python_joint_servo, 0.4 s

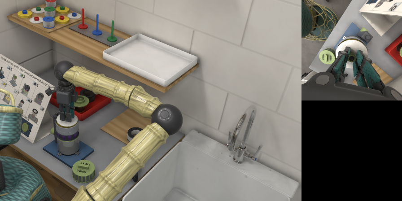R joints 126 28 86 113 -56 -90 -14, 539 40 212, 0 -1 -100, 99 14 -1, 20. Torso joints 399. Base. Camera -576 -673 1261, 78 23 -58, 35 -93 10
arm.servo_j([2.201, 0.482, 1.496, 1.967, -0.969, -1.578, -0.252])
arm.gripper.move(0.020)
torso.move(0.399)
base.move(0.000, 0.000, 0.000)

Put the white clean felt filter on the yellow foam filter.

arm.servo_j([2.183, 0.485, 1.495, 1.982, -0.987, -1.568, -0.243])
arm.gripper.move(0.019)
